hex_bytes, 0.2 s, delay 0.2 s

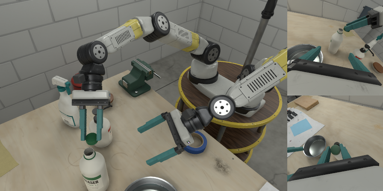R -159 538 405, 1 71 -71, -100 1 0, 36. L 13 579 404, -85 51 -17, -24 -8 97, 110. Camera 791, 1 67 74, 100 -1 0

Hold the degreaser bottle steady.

87380D892800800800C247C77E599479B96A87B000
